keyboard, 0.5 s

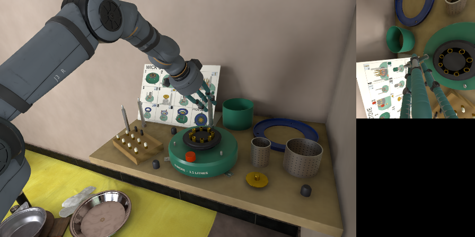R 79 344 755, 44 78 44, 33 31 -89, 33. Base. Camera 523, -5 46 88, 99 11 0

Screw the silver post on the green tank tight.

> d4 r1 s3 k1 q18
